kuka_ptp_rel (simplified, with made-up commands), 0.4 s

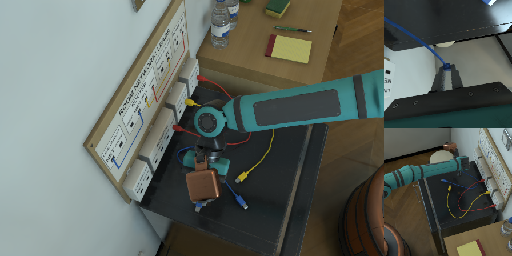R joints -9 24 89 47 67 -100, 860 271 122, 0 68 -73, -100 1 0, 15. Camera 755 530 976, 19 -47 -86, -96 -27 -6

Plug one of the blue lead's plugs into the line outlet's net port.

PTP_REL {A1 -1.23, A2 -2.07, A3 3.09, A4 0.22, A5 -12.43, A6 11.96}
GRIP(0.0)
